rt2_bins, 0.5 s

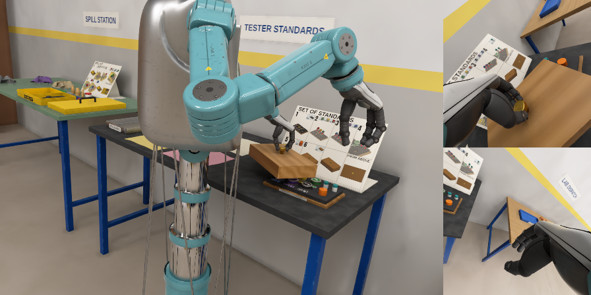R 363 -357 353, 0 0 -100, 98 20 0, 34, tips 15 23 125, 21 71 126, 4 72 125. L 346 225 147, -1 1 -100, -98 -19 0, 20, tips 15 -29 124, 22 -65 125, 3 -63 126. Base. Camera 15 -1093 548, 6 95 -30, 100 -4 8

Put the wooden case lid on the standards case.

0 128 128 128 128 128 128 165 128 128 128 128 128 128 128 128 128 154 105 127 129 128 171 241 128 128 128 128 128 128 128 128 128 128 128 128
